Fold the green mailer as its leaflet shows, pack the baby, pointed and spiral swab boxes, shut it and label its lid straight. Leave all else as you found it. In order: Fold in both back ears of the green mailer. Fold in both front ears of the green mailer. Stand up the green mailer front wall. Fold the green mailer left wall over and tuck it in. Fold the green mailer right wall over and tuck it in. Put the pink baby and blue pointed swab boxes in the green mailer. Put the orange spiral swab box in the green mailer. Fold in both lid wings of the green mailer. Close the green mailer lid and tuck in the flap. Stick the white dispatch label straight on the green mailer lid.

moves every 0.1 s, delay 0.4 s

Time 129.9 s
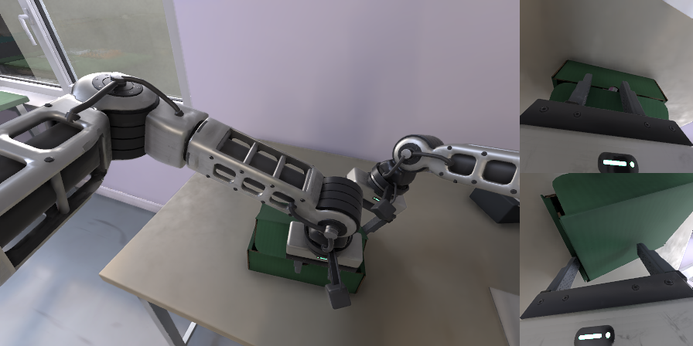C538 R542602342460591510411459521104e600533278 L525606316504599516403500523051e456528322

hold
L504496502501506494514
L505495500500512488517
L503494501498508486500
L503493503496501484500
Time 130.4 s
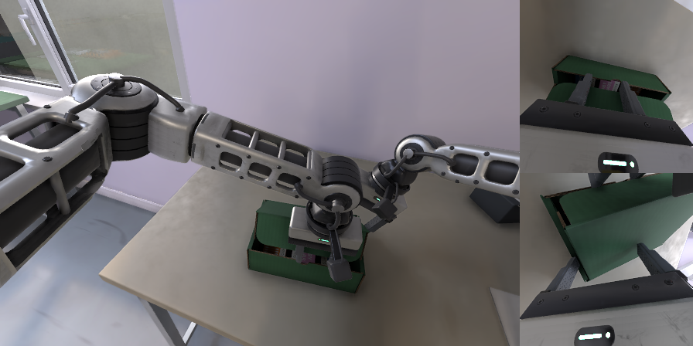C538 R542602342459591511412457521105e601533277 L525605320502600509403500523051e456529321

L503492504496497483500
L503492504495496484500
L503494505495492489500
L503496506495488494503
L503497506494487497500
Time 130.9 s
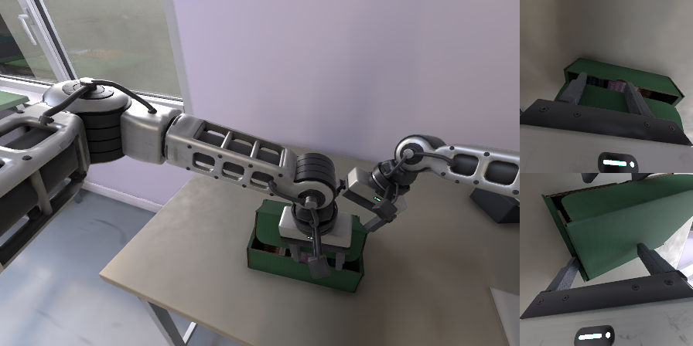C538 R542602342459591511412458521105e601533277 L527603319522597505407519532068e445531322

L502499506495487498500
R501513499498500498500 L502501505499491502500
R500513501498500496500 L502504504504495508500
R500513502498500495500 L502505503506497510500
R500513502498500496500 L502505502506498510500e521489502
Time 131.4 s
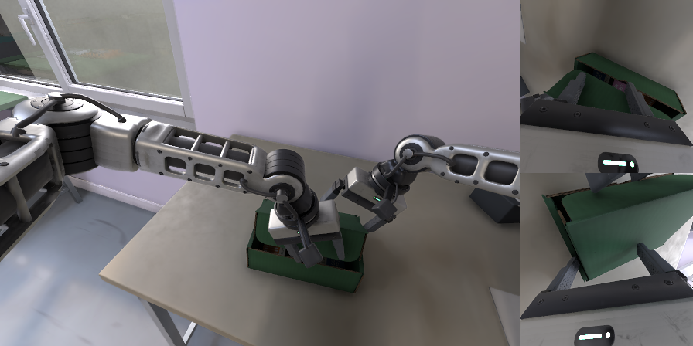C538 R542602342459591511412458521104e601533277 L527601321538592501408538513071e436535321

R500512501499500498500
L501500503502499503500
hold
hold
R500512500499500498500 L500502503504500505500
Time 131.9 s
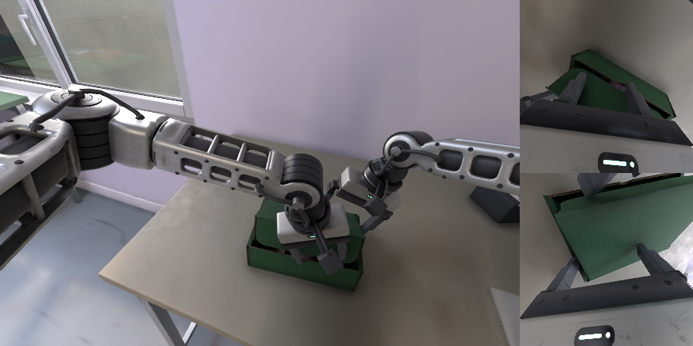C538 R542602343467594508409466522104e597531280 L528602321527596509404527506071e444532322

R499513500498501495500 L499505504508501511500
R498514500497501494500 L499505504510501513500
R498514500497501494500 L498503504510501512500
R498513500498501494500 L499501502509502508500
R499513500498500495500 L499499501508503503500
